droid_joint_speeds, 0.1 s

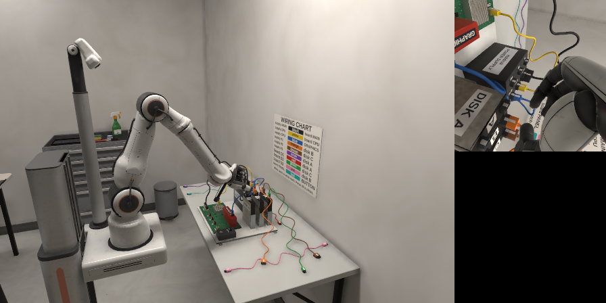R joints -8 15 131 -41 -47 -31, 657 193 208, 87 2 -49, -4 100 -3, 16, tips 25 40 155, 25 93 157, 9 62 105, -14 57 93, -31 56 84. Torso joints 535. Base. Camera 89 -1040 814, 33 90 -29, 94 -35 -1

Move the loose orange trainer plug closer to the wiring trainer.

[0.49, -0.06, -0.02, -0.86, -0.82, 1.08, 0.88, 0.000, 0.000, 0.000, 0.000, 0.000, 0.000, 0.000, 0.000, 0.000, 0.000, 0.000, 0.000, 0.000, 0.000, 0.000, 0.000, 0.000, 0.000, 0.00]
